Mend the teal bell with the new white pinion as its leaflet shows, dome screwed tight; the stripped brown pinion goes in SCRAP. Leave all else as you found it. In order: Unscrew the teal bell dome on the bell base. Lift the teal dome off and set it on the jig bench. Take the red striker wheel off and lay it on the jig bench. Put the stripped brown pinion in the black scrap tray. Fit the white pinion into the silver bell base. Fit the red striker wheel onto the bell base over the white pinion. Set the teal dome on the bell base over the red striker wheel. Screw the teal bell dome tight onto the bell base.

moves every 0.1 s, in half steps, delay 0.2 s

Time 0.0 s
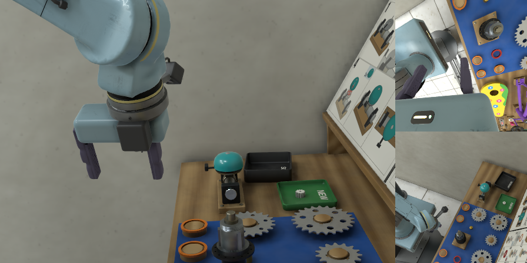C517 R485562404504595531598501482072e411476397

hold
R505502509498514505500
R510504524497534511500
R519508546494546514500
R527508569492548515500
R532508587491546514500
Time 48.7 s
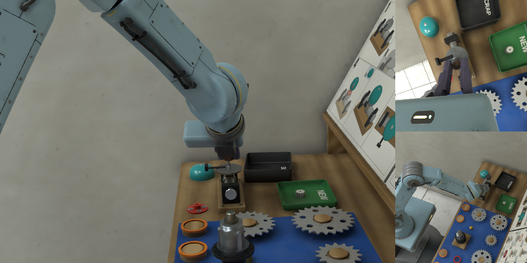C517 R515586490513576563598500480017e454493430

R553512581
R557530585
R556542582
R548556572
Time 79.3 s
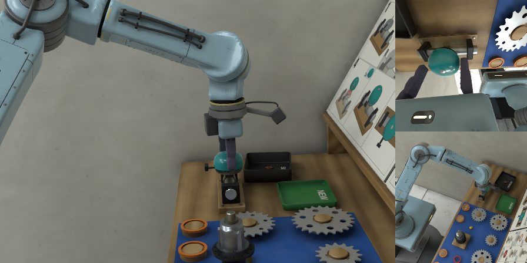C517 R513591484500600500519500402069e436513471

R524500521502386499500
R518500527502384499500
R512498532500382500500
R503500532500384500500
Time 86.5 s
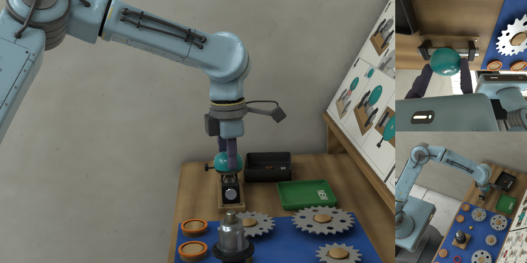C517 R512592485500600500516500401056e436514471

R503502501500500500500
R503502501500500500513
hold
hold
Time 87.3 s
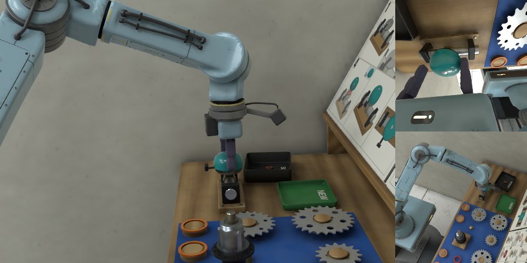C517 R512592485499600500510500400069e436514472

R509500495502470499500
R517500502500442500500
R522500509500414500500
R524500517500394500500
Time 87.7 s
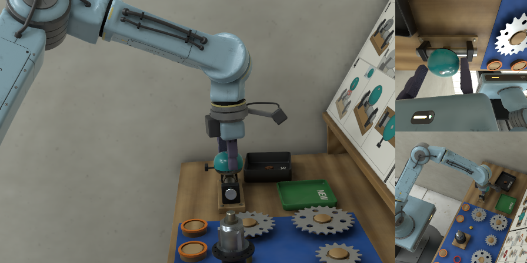C517 R513592484500600500526500403069e437513470

R524500524500386500500
R517500529502382499500
R511498530502382499500
R503498532500384500500
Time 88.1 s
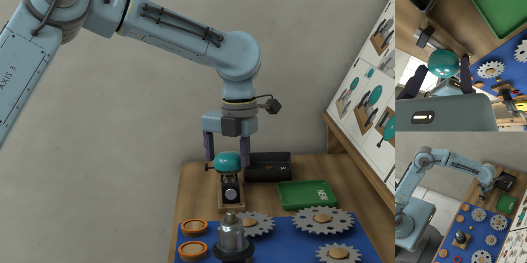C517 R519592488500600500587500451069e446511464

R497500533500384500500
R489500531502384499500
R482500527502384499500
R478500523500384500500
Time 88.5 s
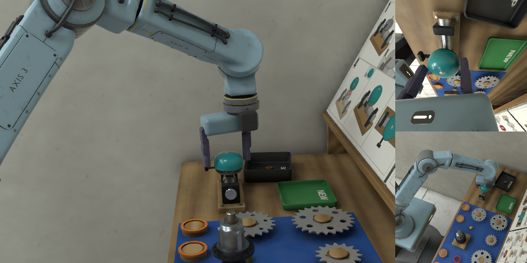C517 R519592495500600500593500537069e452510459

R473500518500384500500
R468500512500384500500
R466500504500384500500
R470500498500384500500
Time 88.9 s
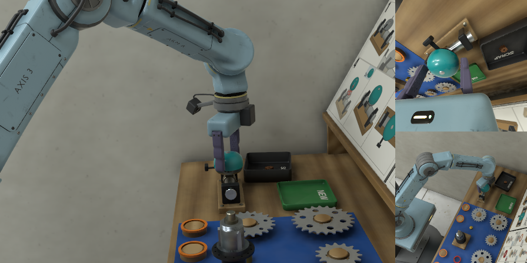C517 R514592500500600500530500595069e455507455

R470500491500384500500
R471500483502386499500e501480468
R475498477502386499500
R482498473500388500500
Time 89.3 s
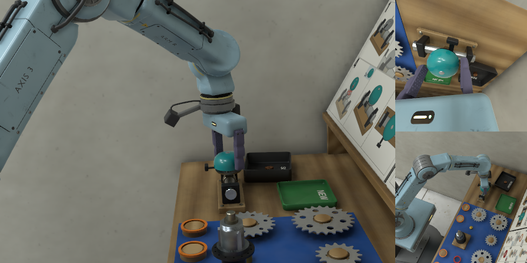C517 R507592499500600500445500584069e457504448

R490500472500388500500
R495502469500390500500
R501500470500392500500
R508500471500394500500
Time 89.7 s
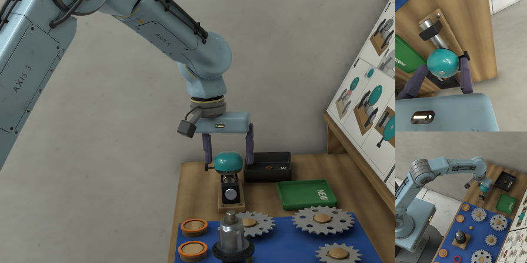C517 R504592493500600500401500514069e458500440

R513500473500396500500
R518500475502396499500
R521500480502398499500
R524500485500398500500
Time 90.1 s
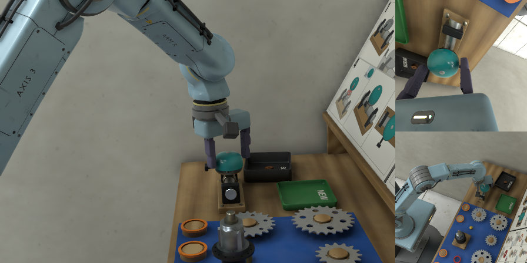C517 R505592487500600500422500438069e463499431

R525500492500402500500
R524500499500414500500
R520500503500430500500
R512500505500460500500
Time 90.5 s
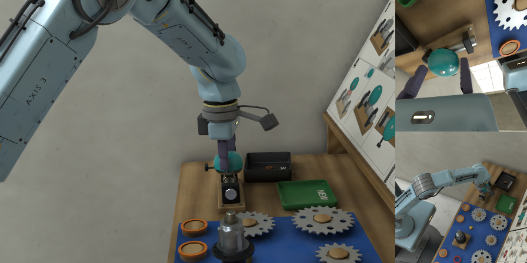C517 R510592484500600500485500401069e470501425

R505502502500486500500
R498500501
hold
hold
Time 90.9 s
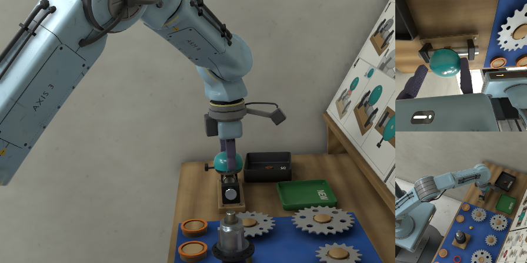C517 R513592485500600500511500401069e473503424

hold
R502500499501500502460
R500500500500500500460
R500500500500500500460
R500500500500500500460
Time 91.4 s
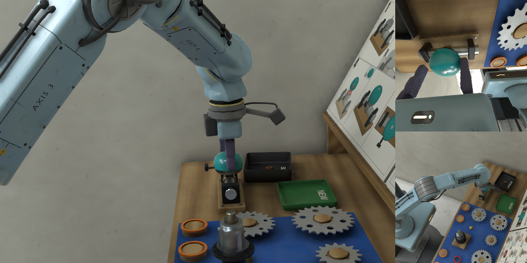C517 R512592485500600500511500401067e473503424

R499500498500500500490
R499500498500500500490
R495500498500516500490
R488500499500544500500
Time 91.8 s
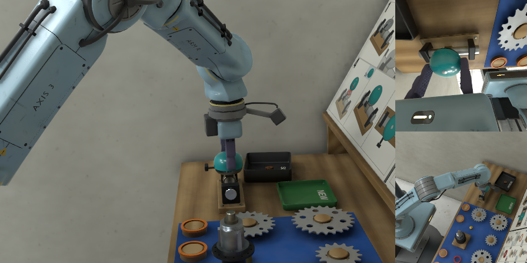C517 R512592485500600500511500401056e473503424

R482500500499570503500
R478500505499588503500
R478500509498600501500
R478500514498602501500
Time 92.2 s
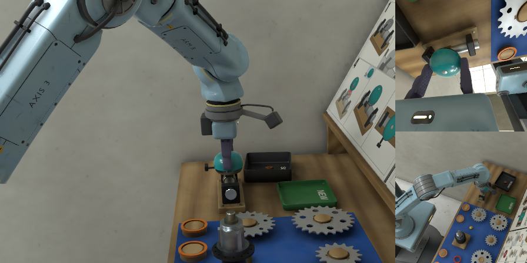C517 R510592485500600500481500402056e471502425

R482500518498604501500
R484500522498608501500
R488502524498608501500
R493500526499608503500e475504542
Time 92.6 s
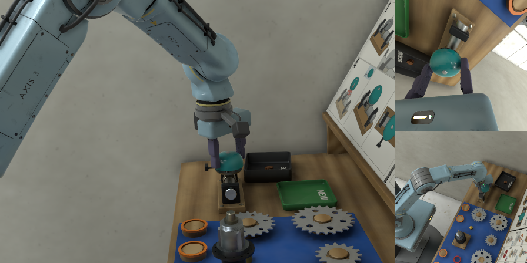C517 R506592488500600501418500443056e464499431

R500500527499610503500
R505500527499610503500
R511502526499612503500
R516502523501614502500
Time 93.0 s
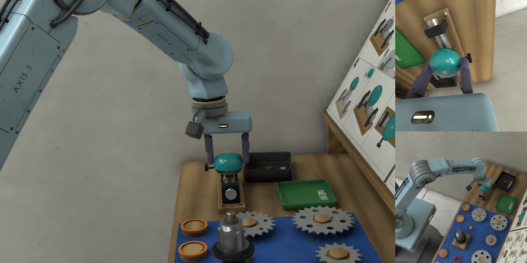C517 R505592493501600500402501521056e459500440

R521502519501614502500
R525502514501618502500
R527502509501616502500
R528502501501616502500
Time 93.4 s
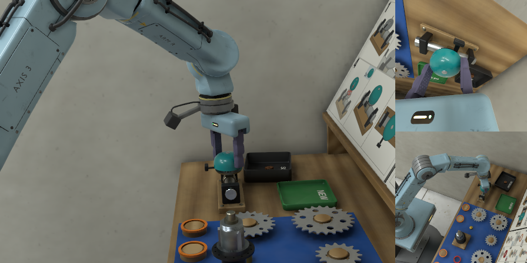C517 R508592498500600499453501588056e456503448

R527502495500618500500
R526502489500618500500
R523502484500616500500
R518502477500616500500
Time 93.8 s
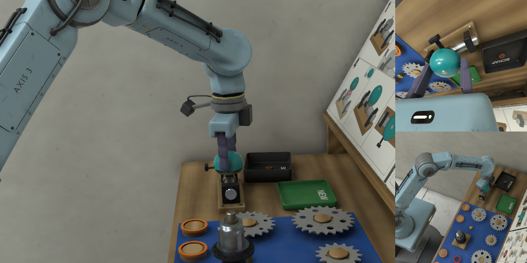C517 R514592498499600500538500592056e455507454

R512502476498616501500
R506502472498616501500
R501502470498618501500e469508527
R494502471498618501500
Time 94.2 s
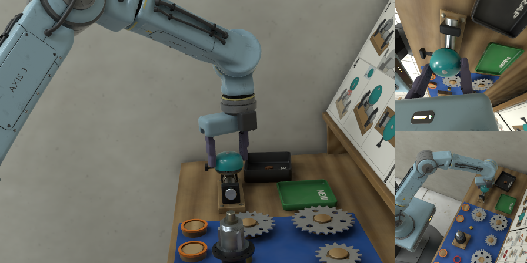C517 R518592494500600501596500529056e452509458

R489502474498616501500
R484502477499616503500
R478502480499616503500
R477502487499606503500
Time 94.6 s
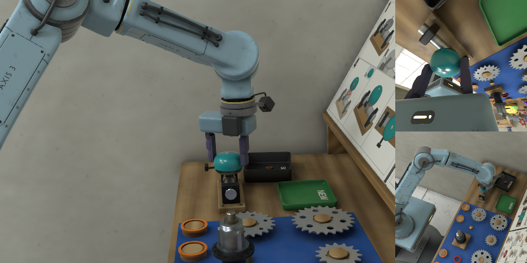C517 R517592488500600501583500444056e445510464

R480502492499584503500
R487500497498552501500
R493502499500522500500
hold
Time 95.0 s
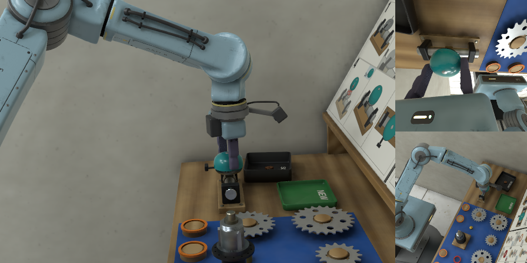C517 R513592485500600500519500402056e437513471

hold
R500502500500498500513
hold
hold
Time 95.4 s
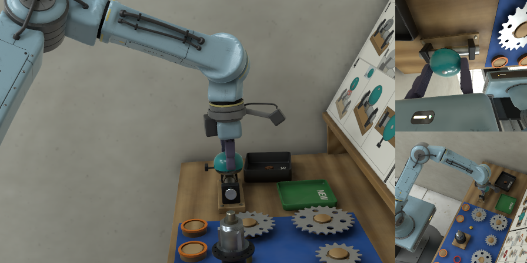C517 R512592485500600500509500400056e436514472

hold
hold
R499500498
R502500495
R506500495500482500500
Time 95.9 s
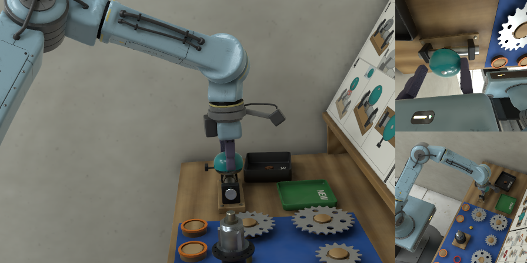C517 R512592485500600500510500400069e436514472

R514500497500454500500
R521498505500424500500
R525498514500400500500
R524500521500388500500
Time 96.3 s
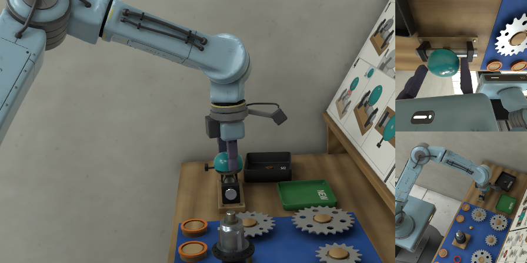C517 R513592484500600500526500403069e438513470

R520500526500384500500
R513498529500384500500
R508500532503382501500
R501500533503384501500
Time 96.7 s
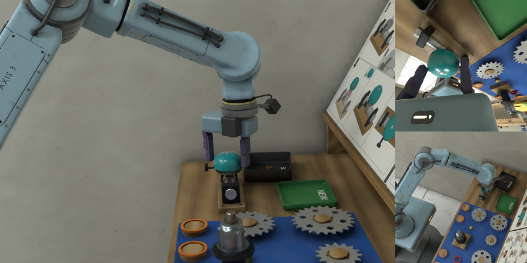C517 R519592488500600500588500452069e447510463

R492500533502384499500
R484500531499384498500
R479500524500384500500
R474500520500384500500
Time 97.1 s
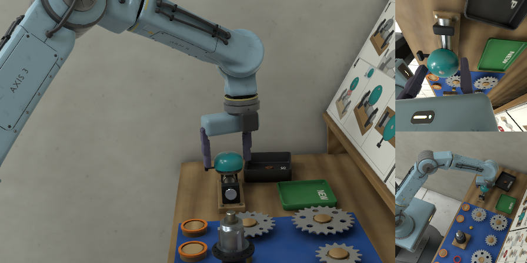C517 R519592495500600500592500539069e453509458

R471500513502384499500
R468498508502384499500
R468500499500384500500
R467500492500384500500
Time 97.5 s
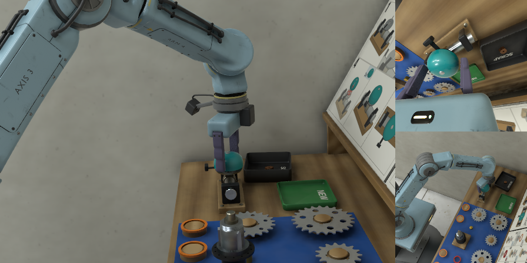C517 R514592500500600500528500596069e455507453

R470500486500384500500
R475498482500386500500e504480469
R479500477500388500500e505482466
R485500472502388499500e511484461
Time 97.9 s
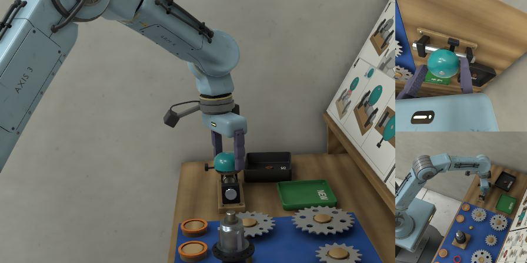C517 R507592498500600500444500583069e457503446

R492500468502390499500
R498500470500390500500
R505500470500392500500
R512500471500394500500
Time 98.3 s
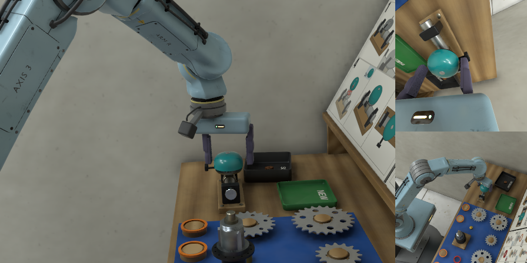C517 R503592493500600500401500512069e459499438

R514500475500398500500
R519502479502398499500
R525502483503400501500
R528500488500400500500
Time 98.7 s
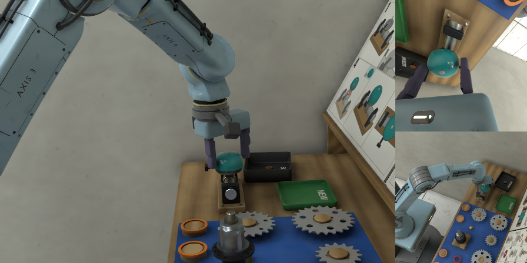C517 R505592487500600500423500436069e464499430

R525500496500408500500
R520500503500422500500
R514500506500448500500
R506500503500478500500
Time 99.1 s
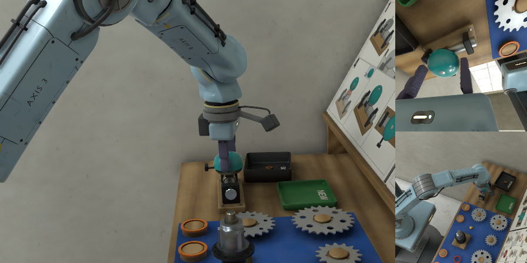C517 R510592484500600500486500401069e471502424

hold
hold
R500500500500502500460
R500500500500500500460
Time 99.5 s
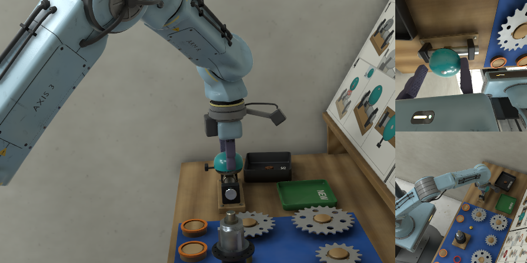C517 R512592484500600500511500401069e473504424

R500500500500500500460
R500500500500500500460
R500500500500500500490
R499500498500500500490
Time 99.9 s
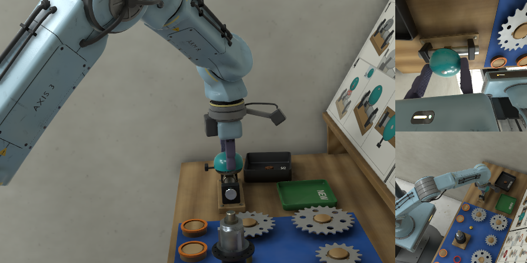C517 R512592485500600500510500401057e473504424

R499500498500500500490
R497500499500510500500
R493500499500524500500
R487500500500550500500
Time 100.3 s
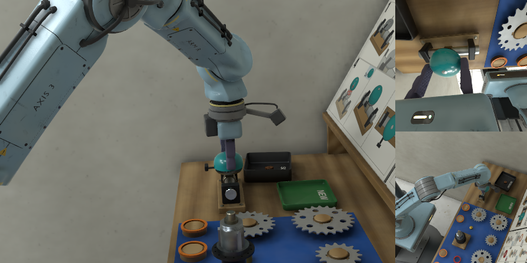C517 R512592485500600500510500401056e473504424

R479502502500580500500
R476502506500598500500
R477502512501604502500
R479502515501604502500
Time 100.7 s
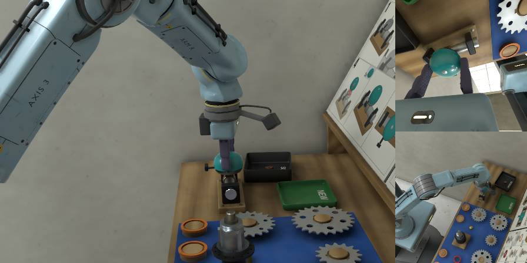C517 R510592485500600500473500404056e470501426

R483500520498602501500
R487502523498604501500
R490500525499608503500
R496500527501608502500
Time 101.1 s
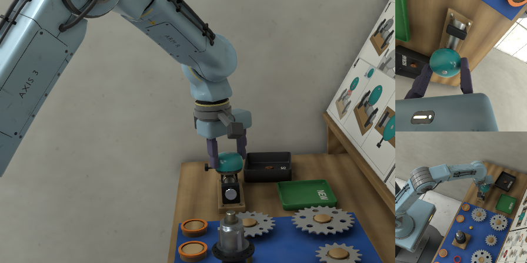C517 R506592488500600500413500451056e464499432

R502500526499610503500e477508543
R507500526499614503500
R512500523501614502500
R517500520501614502500
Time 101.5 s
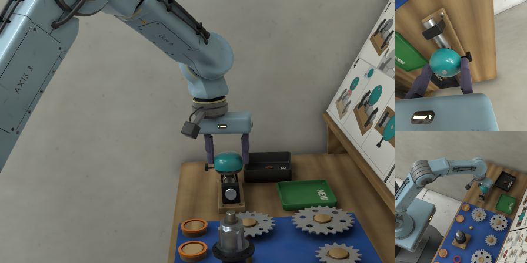C517 R505592494500600500405500530056e459500440

R522500516501614502500
R523500510501614502500
R525500505501614502500
R526502498501614502500
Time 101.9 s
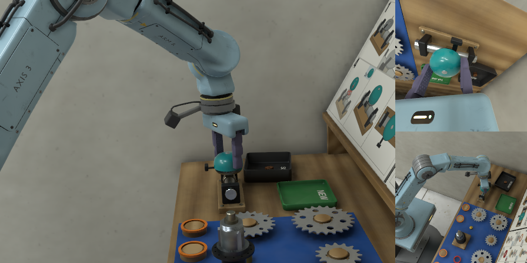C517 R509592498500600500461500592056e456503449

R525502492501614502500
R522502486501616502500
R519502481500616500500
R515502477500614500500
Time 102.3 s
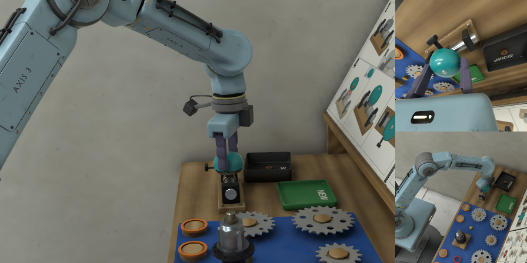C517 R515592498500600500545500589056e454507455

R510502475498614501500
R504502473498616501500
R497502472498614501500
R492502472499614503500
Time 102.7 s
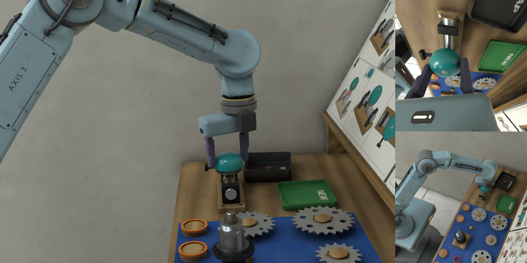C517 R518592493500600500597500523056e451509459

R487502475499614503500e464510530
R483502480499610503500
R484502486499582503500
R489502492501554502500
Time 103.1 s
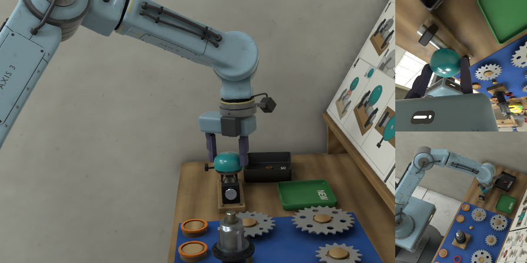C517 R517592488501600500580500440056e445510464

R488502495501550502500
R486502494501558502500
R487502496501554502500
R488502499501546502500
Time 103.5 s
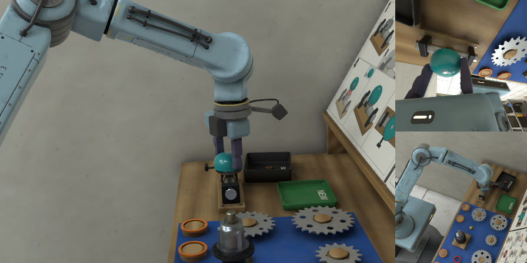C517 R514592485500600500541500409056e439512469

R493500499500536500500
R495500498500528500500e484516517
R497500499500522500500
R500500500
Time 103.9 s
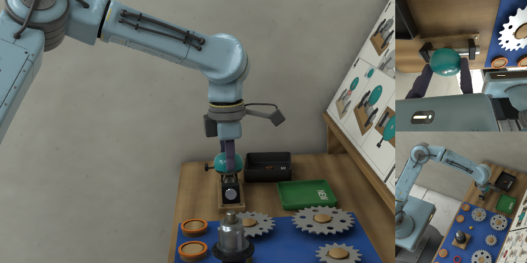C517 R512592485500600500509500400055e436514472

hold
hold
R504500500500508500517
hold
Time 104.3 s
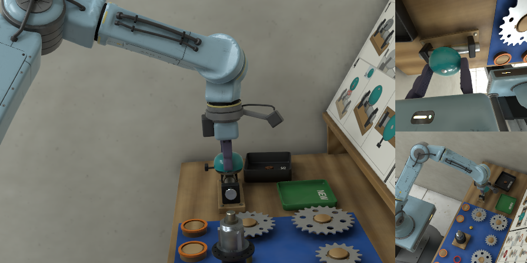C517 R511592485500600500503500400055e434515473

R504500500
hold
R499498498
R500492496500500500500e495502503
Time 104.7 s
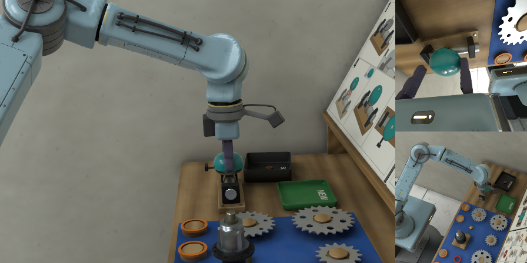C517 R511592485500600500500500400072e434516474

R501480493e491502505
R500466496e491498500
R499448494504488498500
R496432488510466493500
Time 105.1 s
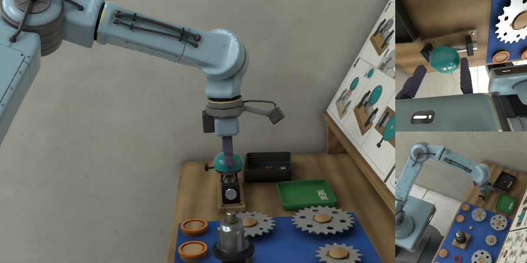C517 R511589484500600500500500400072e433516474

R493428481518448486500
R491442478526436476500
R490456480533432467500
R489462483534434462500
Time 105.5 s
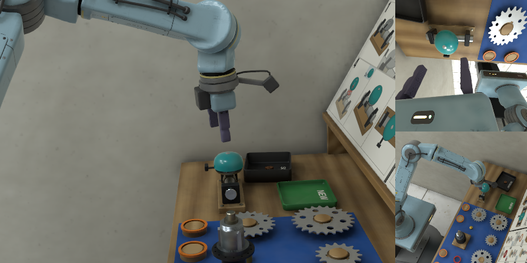C517 R510575481506599511529509405072e430505465

R490464485532440457500
R489468488527450457500
R489470492524456459500
R491472496520468465500
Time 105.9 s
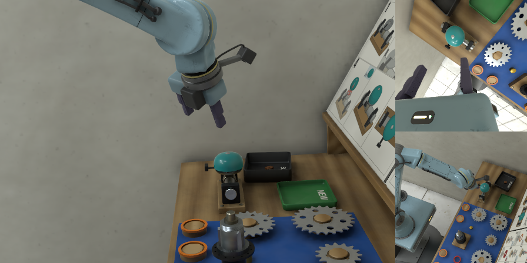C517 R508567478523588541573512432072e425488442

R494476497518478473500
R496486497511488486500
hold
hold
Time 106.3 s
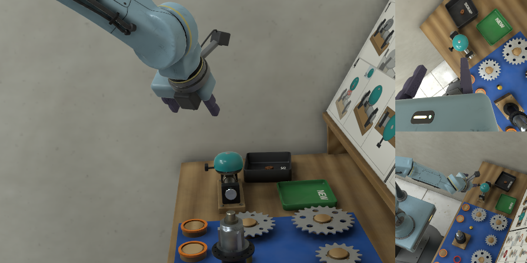C517 R506562476532575558587501451072e424481424

hold
hold
hold
hold
